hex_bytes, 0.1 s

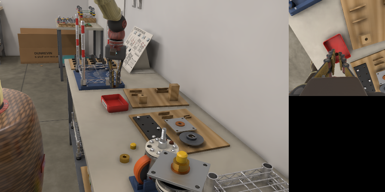R -112 422 1182, -1 100 -2, 100 1 -2, 11. Base. Camera 542, 3 38 93, 100 -7 0

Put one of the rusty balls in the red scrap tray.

8157F58DE800800800EDE800800800
